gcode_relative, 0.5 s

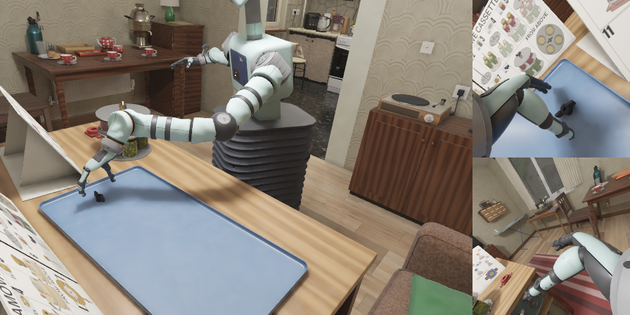R 274 -445 223, 72 63 -29, 63 -77 -11, 81, tips 13 -10 103, 18 89 104, 3 90 105. L 679 365 56, 0 0 -100, -86 -51 0, 81, tips 13 10 103, 18 -89 104, 3 -89 105. Base. Camera 617 1276 607, -34 -82 -45, -94 34 8

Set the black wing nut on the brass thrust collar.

T2 G91 G1 X0.3 Y0.1 Z-13.1 A0.0 B0.0 C0.0 S40.7
T2 M100 (thumb) 0.1 -22.7 0.2
T2 M100 (index) -0.1 22.6 1.1
T2 M100 (middle) 0.1 20.5 0.0
